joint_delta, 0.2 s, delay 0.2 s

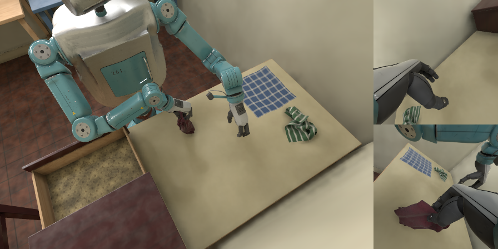R joints 62 4 -70 101 46 -76 21, 386 132 201, 1 0 -100, 44 90 0, 5, tips 14 30 125, 21 49 125, 5 52 126. L joints 43 30 -17 101 29 -93 20, 560 286 233, 0 0 -100, -100 0 0, 56, tips 15 -11 124, 21 -82 126, 4 -82 125. Torso joints 369. Base. Camera 812 -56 1005, -42 20 -89, 49 87 -3

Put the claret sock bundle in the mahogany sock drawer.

R570569597580621409487495t506541481i497476487m500485492 L500500500500500500500501t500500500i500500500m500499500 B500500500
